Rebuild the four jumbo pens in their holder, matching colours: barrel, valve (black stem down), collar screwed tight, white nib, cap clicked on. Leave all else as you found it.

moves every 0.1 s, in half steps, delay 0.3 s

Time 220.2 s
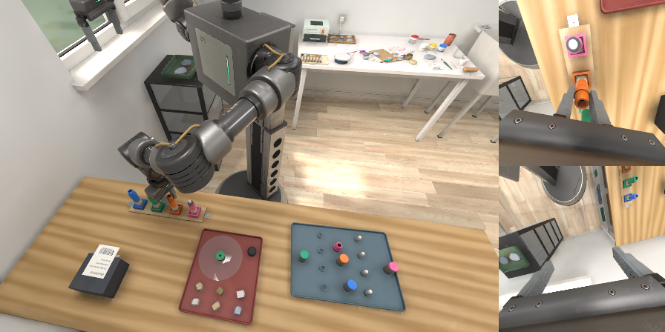C552 R382574445494600507477505403110e389501505 L420687360500600500433500426027e462590327

L500500500500618500500
L500500500500618500500
L500500500500616500500
L500500500500616500500
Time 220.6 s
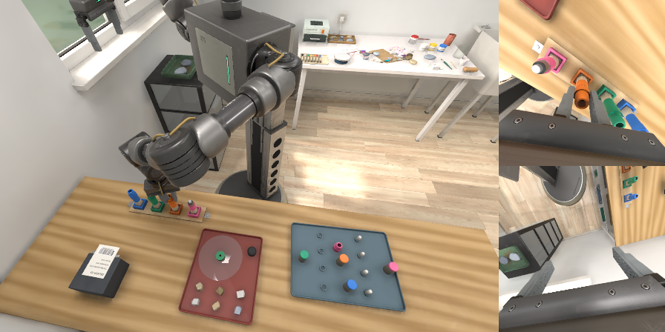C552 R382574445494600507477505403110e389501505 L420687360500600500400500497027e460585328

L500500500500616500500e487472511
L500500500500618500500e491484507
L500500500500618500500
L500500500500618500500e502506496
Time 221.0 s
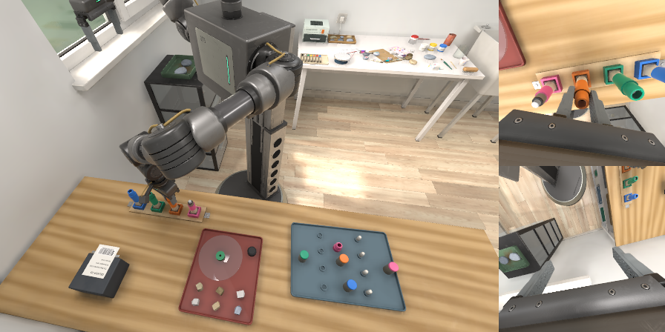C552 R382574445494600507477505403110e389501505 L420687360500600500428500569027e458580330

L500500500500616500500
L500500500500618502500e502502498
L500500500500618500500e500500498
L500500500500616500500
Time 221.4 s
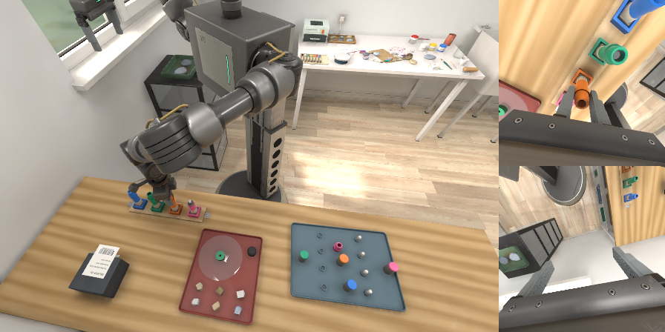C552 R382574445494600507477505403110e389501505 L420687360500600500501500600027e458580331

L500500500500618500500e502504496
L500500500500618500500
L500500500500616500500e502504496
L500500500500616500500
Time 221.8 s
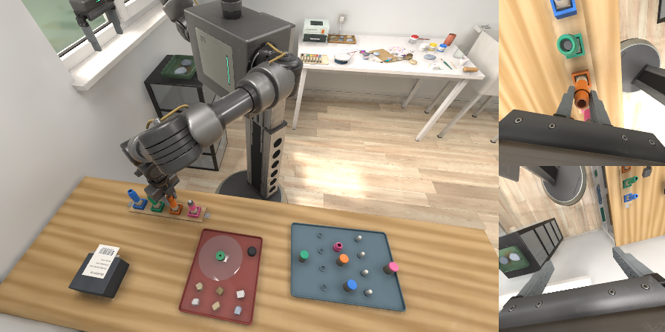C552 R382574445494600507477505403110e389501505 L420687360500600500573500569027e458580331

L500500500500616500500
L500500500500618500500
L500500500500594500500
L500500500500550500500
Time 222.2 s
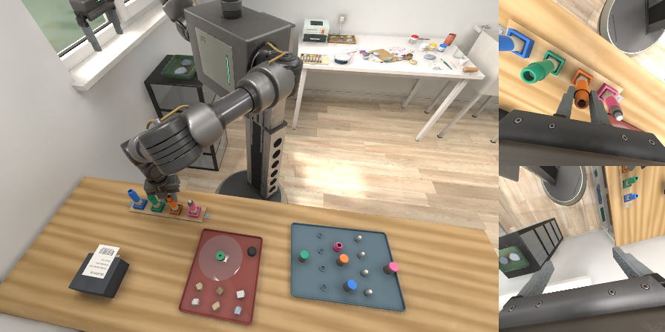C552 R382574445494600507477505403110e389501505 L420687360500600500600500495027e457578331

hold
hold
L500500500500500500510
hold
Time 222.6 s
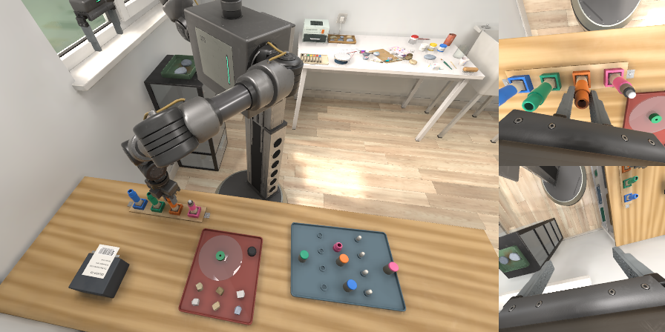C552 R382574445494600507477505403110e389501505 L420687360500600500589500455027e456576332

hold
hold
L502498500500492500500
L502498500500454500500
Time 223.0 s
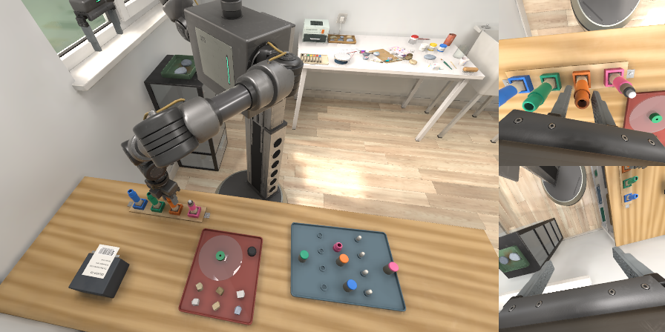C552 R382574445494600507477505403110e389501505 L419687360500600500589500454037e456576332

L500500500500412500500
L500502500500386500500
L500500500500380500500
L500500500500380500500
L500500500500380500500
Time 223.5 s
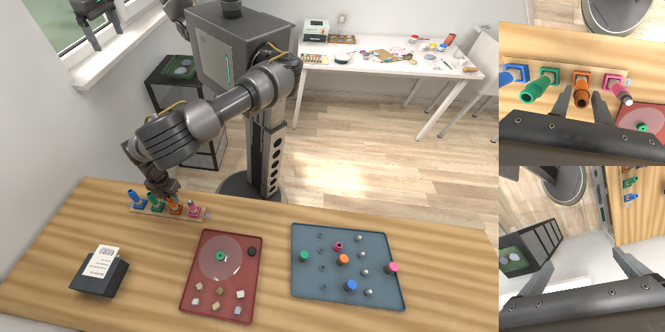C552 R382574445494600506477505403110e389501505 L420687360500600500600500492037e458579331

L502500500500380500500
L500500500500380500500e507520495
L500500500500380500500
L500500500500380500500
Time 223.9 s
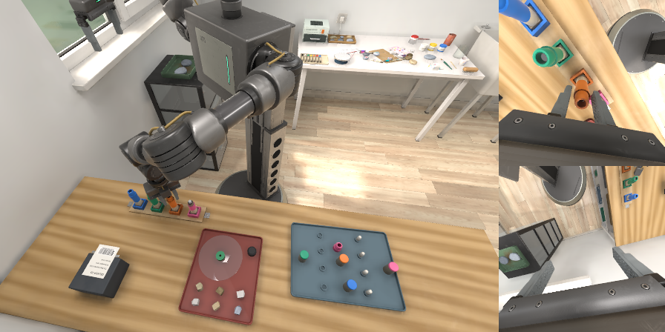C552 R382574445494600506477505403110e389501505 L420687360500600500574500568037e460585328

L500500500500380500500
L500500500498380500500
L500500500498380500500
L500500500500380500500
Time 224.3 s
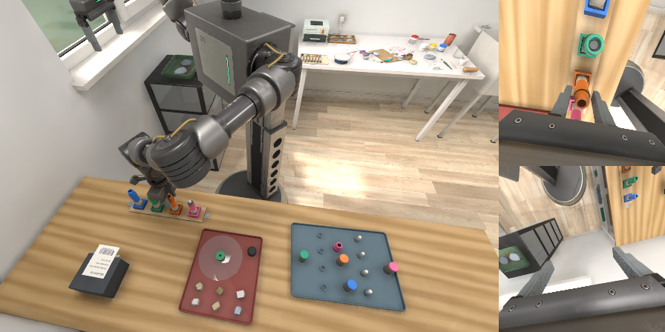C552 R382574445494600506477505403110e389501505 L420687360500600501500499600037e462590327

L500500500500380500500e500502500
L500500500500380500500
L500498500500380500500e500498500
L502500500500380500500e500496500
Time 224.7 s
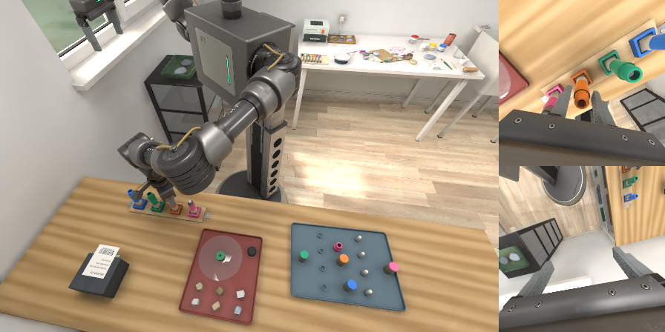C552 R382574445494600506477505403110e389501505 L420687360500600500426500568037e464594327

L500498500500380500500
L500500502500382500500e494494503
L500500500500380500500
L500500500500380500500e502498498
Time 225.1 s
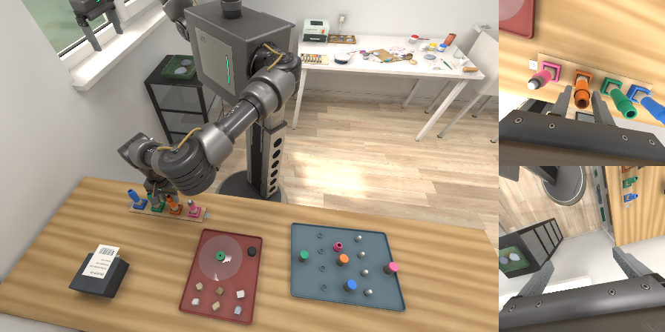C552 R382574445494600507477505403110e389501505 L420687360500600500400500492037e464593327

L502502500500380500500e500498500
L500500500500380500500
L500500500500380500500e500498500
L500500500500384500500e502496498
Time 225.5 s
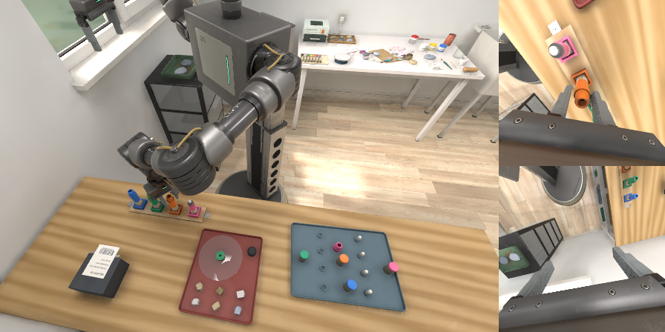C552 R382574445494600506477505403110e389501505 L420687360500600500438500421037e464593327

L500498500500408500500
L500500500500436500500
L500500500500466500500
L500500500
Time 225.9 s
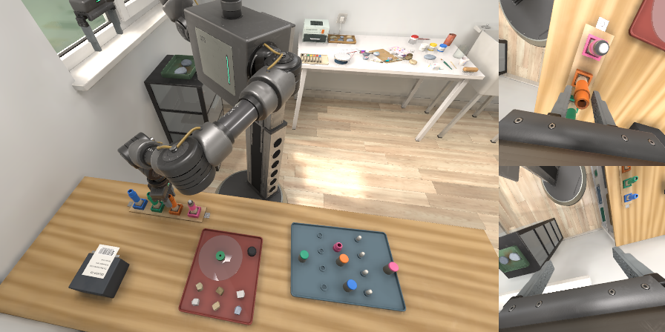C552 R382574445494600507477505403110e389501505 L420687360500600500514500401037e463593327

hold
L502500500500502500463
hold
hold
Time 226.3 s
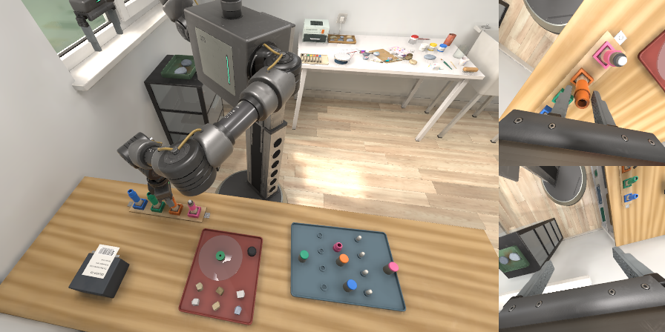C552 R382574445494600507477505403110e389501505 L420687360500600500535500406037e464594327

hold
L500500500500508500500
L500500500500544500500e492486503
L500500500500586500500
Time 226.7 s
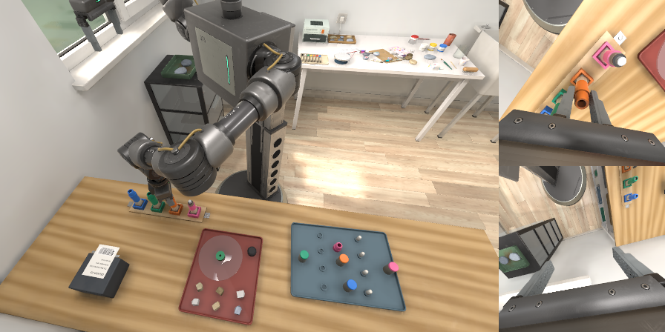C552 R382574445494600507477505403110e389501505 L420687360500600500534500406027e464594327

L500500500500610500500
L500500500500616500500
L500500500500618500500e487474507
L500500500500618500500
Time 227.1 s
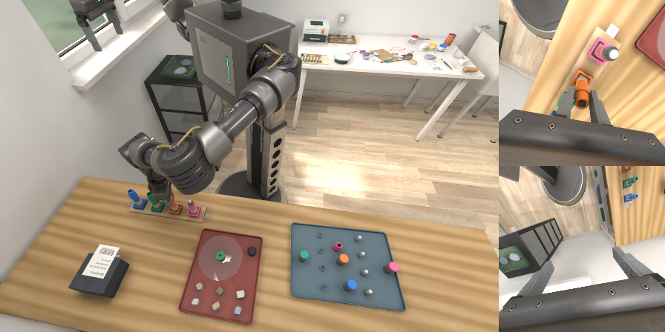C552 R382574445494600506477505403110e389501505 L420687360500600500497500400027e463591327

L500500500500618500500
L500500502500616500500
L500500502500618500500e485472510
L500500500500616500500
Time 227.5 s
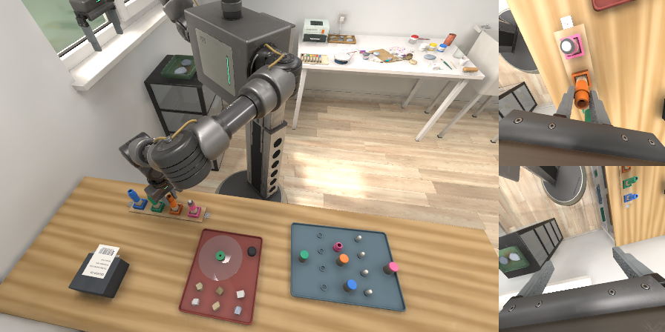C552 R382574445494600507477505403110e390501505 L420687360500600500425500433027e461587328

L500500500500618500500
L500500500500618500500
L500500500500616500500e493488505
L500500500500616500500
